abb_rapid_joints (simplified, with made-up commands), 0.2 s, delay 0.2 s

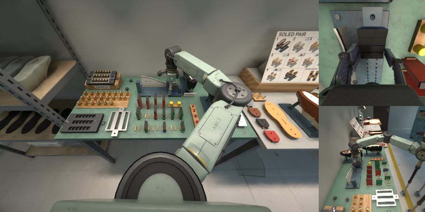R joints 48 95 -88 83 -85 92 -56, 805 -59 43, 0 0 -100, -100 -3 0, 63. Torso joints 619. Base. Head 1 50. Camera 233 2 544, 64 1 -77, 2 -100 0
MoveAbsJ [47.8,95.2,-88.3,83.5,-84.8,92.3,-55.7], v10, fine, tool0;
g_MoveTo 62.6;
Set_torso [619.3];
Set_base [0.0,0.0,0.0];
Set_head [1.2,50.3];

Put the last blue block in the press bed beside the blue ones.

MoveAbsJ [47.7,96.5,-87.2,83.1,-83.7,93.5,-55.8], v60, fine, tool0;
Set_base [0.0,-0.1,0.0];
